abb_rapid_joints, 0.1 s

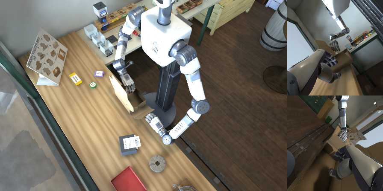R joints -5 35 -39 120 56 -54 -55, 293 -40 921, 12 20 -97, 0 98 20, 35, tips 15 21 124, 21 71 126, 4 71 125, -13 71 122, -28 74 109. L joints -1 41 -24 66 130 -89 -125, 309 237 871, -4 -74 -67, 4 67 -74, 30, tips 15 -24 124, 21 -69 126, 4 -69 126, -13 -70 122, -27 -72 109. Torso joints 882. Base. Camera 759 661 2244, -33 -39 -86, -77 63 2
T_ROB_R: MoveAbsJ [-5.0,35.2,-38.9,120.3,55.7,-53.8,-54.8], vmax, fine, tool0;
T_ROB_R: g_MoveTo 35.1;
T_ROB_R: Set_thumb [15.1,20.9,124.2];
T_ROB_R: Set_index [20.9,71.3,125.5];
T_ROB_R: Set_middle [3.9,70.7,124.9];
T_ROB_R: Set_ring [-12.6,70.5,121.8];
T_ROB_R: Set_little [-27.7,74.3,109.0];
T_ROB_L: MoveAbsJ [-1.4,40.5,-23.8,65.7,130.0,-89.1,-124.9], vmax, fine, tool0;
T_ROB_L: g_MoveTo 29.9;
T_ROB_L: Set_thumb [14.5,-24.3,124.4];
T_ROB_L: Set_index [21.1,-69.2,125.9];
T_ROB_L: Set_middle [4.2,-69.2,125.6];
T_ROB_L: Set_ring [-12.5,-70.0,121.9];
T_ROB_L: Set_little [-27.4,-71.8,109.1];
Set_torso [882.0];
Set_base [0.0,0.0,0.0];

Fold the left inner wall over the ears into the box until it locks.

T_ROB_R: MoveAbsJ [-7.3,43.0,-36.9,123.6,54.1,-53.7,-55.3], vmax, fine, tool0;
T_ROB_R: g_MoveTo 24.9;
T_ROB_R: Set_thumb [16.1,32.9,122.2];
T_ROB_R: Set_index [20.9,65.3,124.5];
T_ROB_R: Set_middle [3.9,67.7,124.9];
T_ROB_R: Set_ring [-12.6,68.5,121.8];
T_ROB_R: Set_little [-27.7,70.3,109.0];
T_ROB_L: MoveAbsJ [-1.4,40.5,-23.8,65.6,129.9,-89.1,-124.9], vmax, fine, tool0;
T_ROB_L: g_MoveTo 30.0;
T_ROB_L: Set_thumb [14.7,-24.0,124.4];
T_ROB_L: Set_index [21.1,-69.4,126.0];
T_ROB_L: Set_middle [4.2,-69.4,125.7];
T_ROB_L: Set_ring [-12.6,-69.9,122.0];
T_ROB_L: Set_little [-27.3,-71.7,109.0];
